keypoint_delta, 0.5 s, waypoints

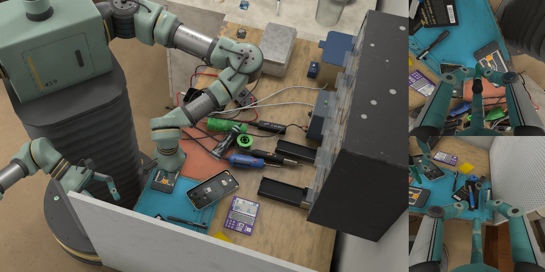R -250 1118 552, 78 50 -38, -51 15 -85, 36, tips 0 -26 146, 23 13 147, -22 12 146. L -86 1163 676, 0 100 0, -94 0 34, 7, tips 0 14 146, 10 -5 147, -8 -3 146. Base. Camera 1259, 1 82 58, 100 -1 0

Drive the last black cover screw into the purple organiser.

R500500500503499504498501496t500501500i499500499m501500500 L495500499517499537483499463t500467477i472522474m526521475 B500500500
